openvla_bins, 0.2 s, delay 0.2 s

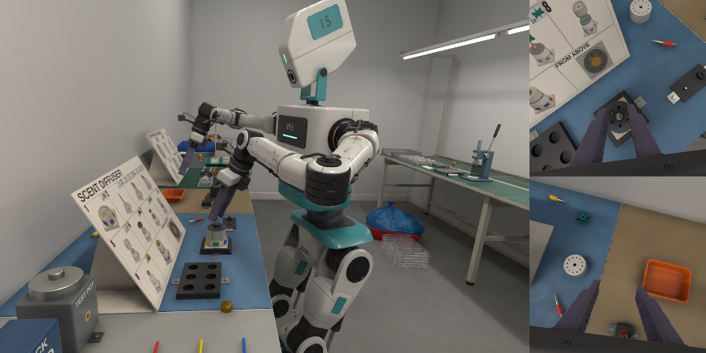R -335 -26 1239, -42 90 12, -22 -23 95, 60. L -148 117 933, -43 82 38, 40 -20 89, 32. Base. Camera 449, 5 -97 -24

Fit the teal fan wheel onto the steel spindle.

101 151 107 126 113 132 135 139 115 93 131 91 112 120 128 128 128
